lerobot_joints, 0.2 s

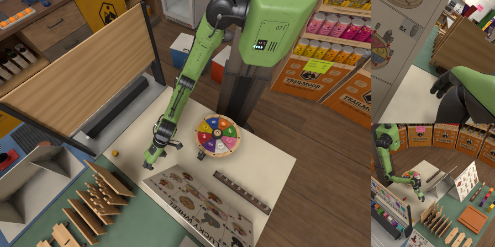R joints 10 21 94 -73 35, 528 -341 58, 0 -1 -100, 84 -55 1, 68, tips 15 5 124, 24 88 125, 6 88 126, -10 40 66. Torso joints 829. Base. Camera 678 -105 849, -43 -18 -89, -27 96 -6
{"j1.pos": 9.5, "j2.pos": 21.2, "j3.pos": 94.0, "j4.pos": -72.6, "j5.pos": 35.2, "grip.pos": 71, "thumb_x.pos": 14.7, "thumb_y.pos": 5.2, "thumb_z.pos": 124.4, "index_x.pos": 23.9, "index_y.pos": 87.8, "index_z.pos": 125.4, "middle_x.pos": 5.8, "middle_y.pos": 88.1, "middle_z.pos": 125.6, "ring_x.pos": -9.8, "ring_y.pos": 40.4, "ring_z.pos": 65.6, "t1.pos": 828.7, "forward.pos": 0.0, "left.pos": 0.0, "turn_left.pos": 0.0}

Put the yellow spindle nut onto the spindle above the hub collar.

{"j1.pos": 9.4, "j2.pos": 21.2, "j3.pos": 94.0, "j4.pos": -72.4, "j5.pos": 35.3, "grip.pos": 71, "thumb_x.pos": 14.9, "thumb_y.pos": 5.2, "thumb_z.pos": 124.3, "index_x.pos": 23.9, "index_y.pos": 88.0, "index_z.pos": 125.4, "middle_x.pos": 5.8, "middle_y.pos": 88.2, "middle_z.pos": 125.7, "ring_x.pos": -9.9, "ring_y.pos": 40.2, "ring_z.pos": 65.2, "t1.pos": 828.7, "forward.pos": -0.1, "left.pos": 0.0, "turn_left.pos": -4.1}
